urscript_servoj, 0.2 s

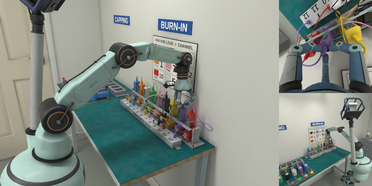R joints -2 40 56 -9 77 -27, 608 -19 175, -4 -14 -99, 86 50 -10, 20, tips 0 -18 133, 16 9 133, -16 9 132. Torso joints 208. Base. Camera -126 -873 683, 45 82 -37, 88 -48 -1
servoj([-0.0276, 0.6979, 0.9723, -0.1532, 1.3363, -0.4667])
rq_move(218)
set_thumb([0.000, -0.018, 0.133])
set_index([0.016, 0.009, 0.133])
set_middle([-0.016, 0.009, 0.132])
set_torso([0.208])
set_base([0.000, 0.000, 0.0000])

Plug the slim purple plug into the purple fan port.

servoj([-0.0256, 0.6973, 0.9645, -0.1516, 1.3448, -0.4696])
set_thumb([0.000, -0.018, 0.132])
set_middle([-0.016, 0.009, 0.133])
